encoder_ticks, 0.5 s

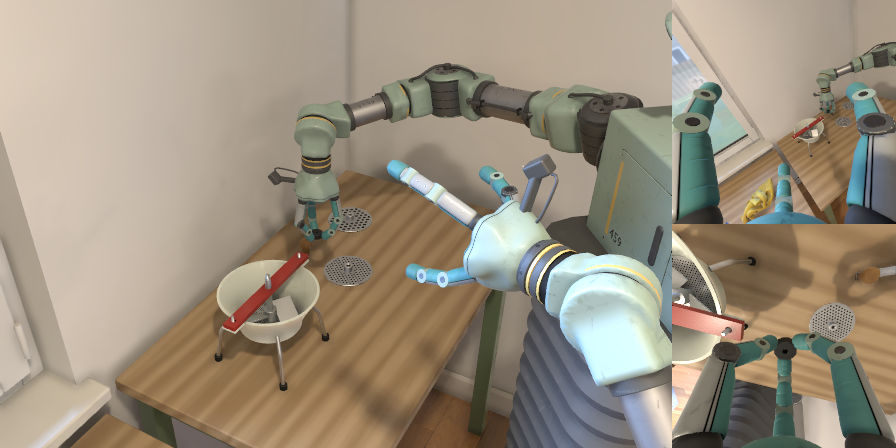R joints 71 64 -79 78 -122 95 -52, 503 -485 181, 3 7 -100, -81 -59 -7, 20, tips 0 -17 146, 17 10 147, -15 10 146. L joints 64 55 -27 133 -102 52 -80, 431 99 607, 43 -90 -7, -88 -44 17, 142, tips 0 82 147, 71 -41 147, -71 -41 147. Torso joints 489. Base. Camera 642 762 1050, -12 -82 -56, -99 15 -1
2861,2780,1144,2932,663,3129,1452,20,0,-17,146,17,10,147,-15,10,146,2776,2678,1739,3565,886,2641,1132,142,0,82,147,71,-41,147,-71,-41,147,489,0,0,2048

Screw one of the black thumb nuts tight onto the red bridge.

3000,2689,1024,2894,643,3232,917,6,0,-3,139,-1,-1,136,2,-2,136,2777,2678,1740,3567,885,2641,1134,142,0,82,147,71,-41,147,-71,-41,147,489,0,0,2048
